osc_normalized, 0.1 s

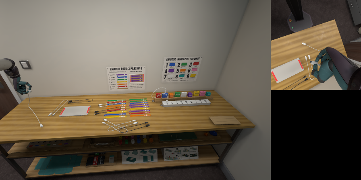R 577 -9 298, 34 -56 -75, -46 60 -66, 2, tips 18 35 106, 18 58 108, 7 45 62, -10 42 56, -22 42 51. Base. Camera -288 -843 823, 85 -1 -52, -1 -100 0

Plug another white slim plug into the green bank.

[-0.045, -0.026, 0.148, -0.055, -0.081, 0.002, 1.00, 0.000, 0.000, 0.000, 0.000, 0.000, 0.000, 0.000, 0.000, 0.000, 0.000, 0.000, 0.000, 0.000, 0.000, 0.000, 0.000, 0.000, 0.000]
